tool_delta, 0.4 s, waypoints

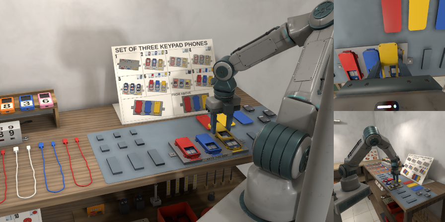R 199 661 1200, 0 100 1, 93 0 36, 47. Base. Camera 716, 1 44 90, 100 -2 0

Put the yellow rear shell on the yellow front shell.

R478521511500500500498 B500500500
